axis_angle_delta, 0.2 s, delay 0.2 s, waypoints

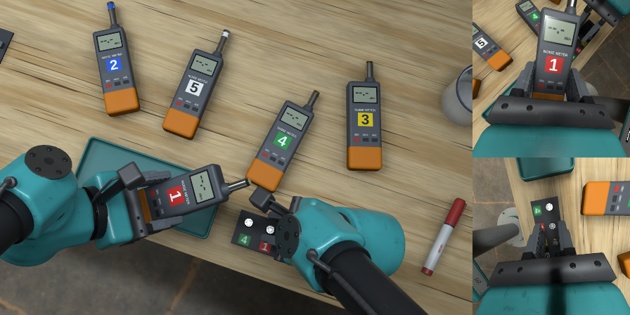R 567 -45 62, 10 49 -87, 98 -20 0, 25. L 584 126 129, 31 -74 -59, -92 -38 -1, 55. Camera 491 11 920, 21 2 -98, 11 -99 0

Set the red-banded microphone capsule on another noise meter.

right position: 0.0 0.0 0.0
left position: 0.0 0.1 0.0; rotation: -0.87 0.35 -0.36 0.4; gripper: 4.5
